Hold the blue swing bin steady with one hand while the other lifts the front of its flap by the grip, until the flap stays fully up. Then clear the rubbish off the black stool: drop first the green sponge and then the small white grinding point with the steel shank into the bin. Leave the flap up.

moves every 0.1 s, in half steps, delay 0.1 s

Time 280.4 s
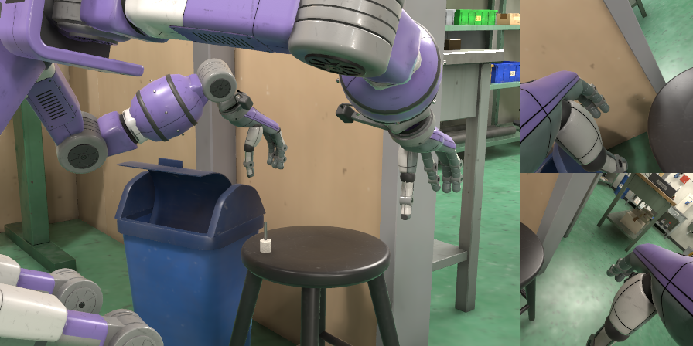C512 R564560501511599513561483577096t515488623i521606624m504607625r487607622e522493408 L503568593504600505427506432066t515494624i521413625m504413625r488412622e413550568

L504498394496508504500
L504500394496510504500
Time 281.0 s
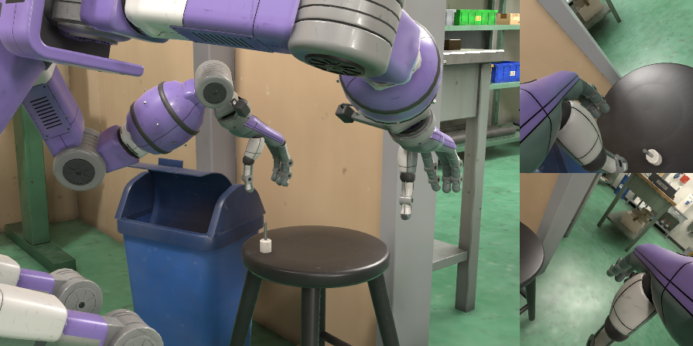C512 R564560501511599513561483577096t515488623i521606624m504607625r487607622e522493408 L503570561500600501421501439066t515494624i521413625m504413625r488412622e417556556

L499554486498502500500
L500530498
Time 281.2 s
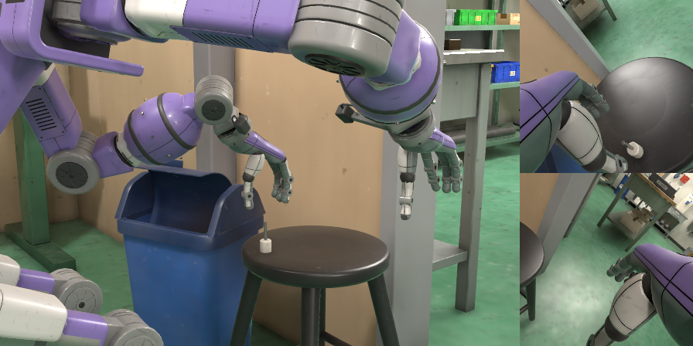C512 R564560501510599513561483577096t515488623i521606624m504607625r487607622e522493408 L503577557500600500420500439066t515494624i521413625m504413625r488412622e415557554

hold
hold
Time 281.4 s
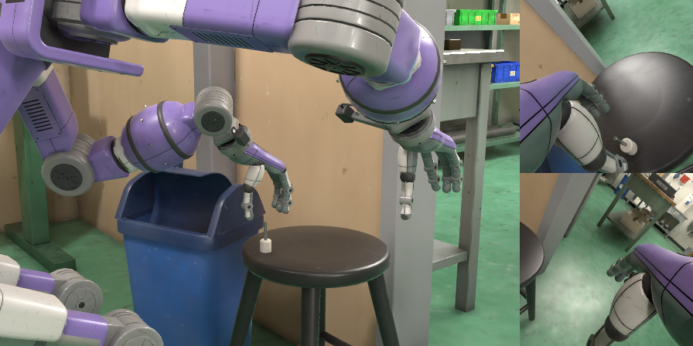C512 R564560501511599513561483577096t515488623i521606624m504607625r487607622e522493408 L503581556500600500420500440066t515494624i521413625m504413625r488412622e413558554

hold
L500528502t500495500i500505500m500506500r500505500
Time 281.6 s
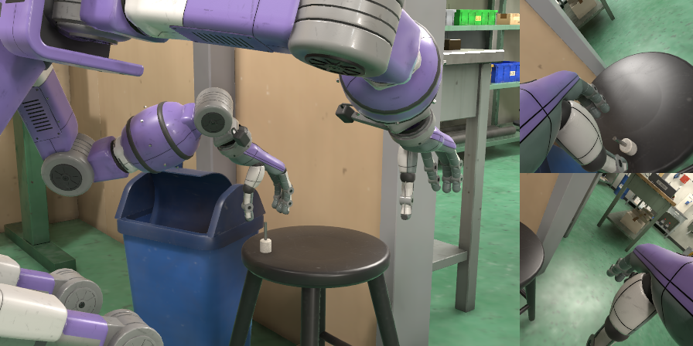C512 R564560501511599513561483577096t515488623i521606624m504607625r487607622e522493408 L503581556500600500420500440066t515494624i521413625m504413625r488412622e413558554

L500558502t500489500i500511500m500511500r500511500
L498566500t500488500i500512500m500512500r500512500
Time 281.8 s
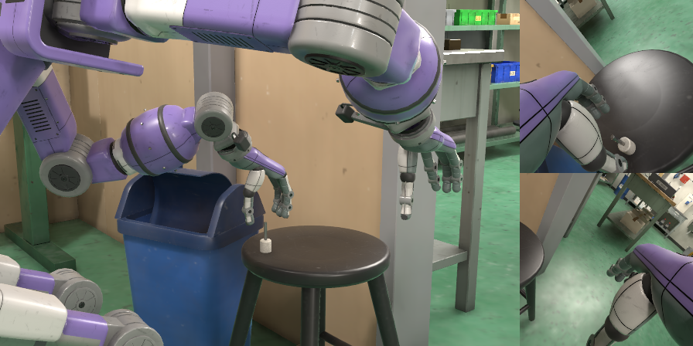C512 R564560501511599513561483577096t515488623i521606624m504607625r487607622e522493408 L503585557500600500420500440061t515491624i521415625m504416625r488415622e412558553

L498556500t500489500i500512500m500512500r500512500
L500542500t500490500i500512500m500512500r500512500
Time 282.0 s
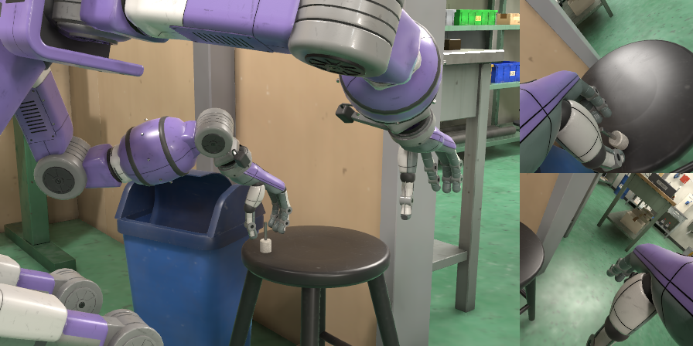C512 R564560501510599513561483577096t515488623i521606624m504607625r487607622e522493408 L503592557500600500420500440044t515483625i521424625m504424625r488423622e410559552

L500530500t500491500i500512500m500512500r500512500
Lt500490500i500512500m500512500r500512500
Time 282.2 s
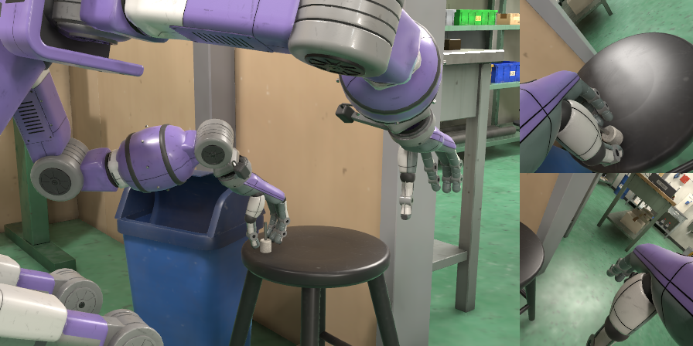C512 R564560501511599513561483577096t515488623i521606624m504607625r487607622e522493408 L503596557500600500420500440031t515477625i521431626m504432625r488431622e409559551

L500504500t500489500i500506500m500505500r500506500
Lt500498500i500502500m500501500r500505500
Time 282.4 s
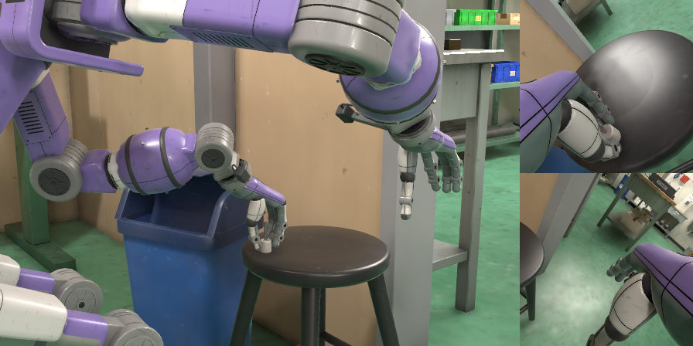C512 R564560501511599513561483577096t515488623i521606624m504607625r487607622e522493408 L503597557500600500420500440018t515472625i521438626m504439626r488438622e409559551

Lt500497498i500503498m500501499r500505500
Lt501493497i500507498m500502499
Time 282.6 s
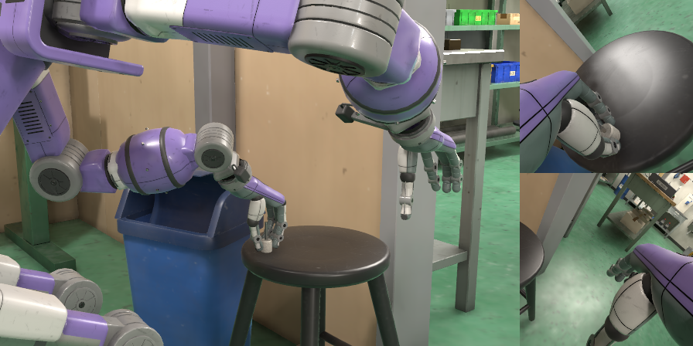C512 R564560501511599513561483577096t515488623i521606624m504607625r487607622e522493408 L503597557500600500420500440018t515471625i521438626m504438626r488440622e409559551

Lt501490497i500507498m500503499
hold
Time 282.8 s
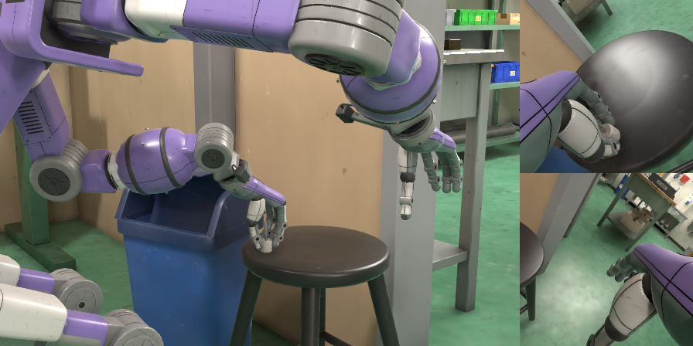C512 R564560501510599513561483577096t515488623i521606624m504607625r487607622e522493408 L503597557500600500420500440016t515470624i521439625m504439625r488443622e409559551

Lt501490498i499508498m500504499r500502500
hold
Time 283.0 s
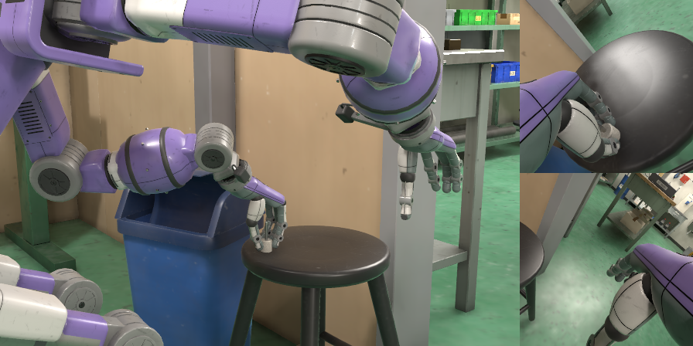C512 R564560501511599513561483577096t515488623i521606624m504607625r487607622e522493408 L503597557500600500420500440016t515470624i522439625m504440625r488444622e409559551

hold
L500478500t501489497
